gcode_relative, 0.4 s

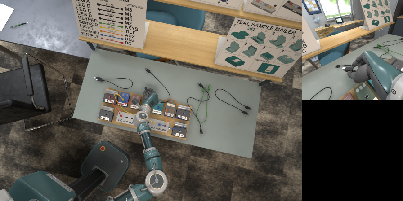R 712 -46 1019, 37 59 -72, 87 -49 4, 1, tips 17 35 124, 16 58 125, 7 45 63, -10 43 55, -22 42 51. Base. Camera 523 -208 2155, 13 10 -99, 55 -84 -1

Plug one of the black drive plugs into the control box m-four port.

G91 G1 X-29.8 Y-19.9 Z3.7 A-14.1 B7.0 C7.5 S0.0
M100 (base) -0.1 0.3 0.0
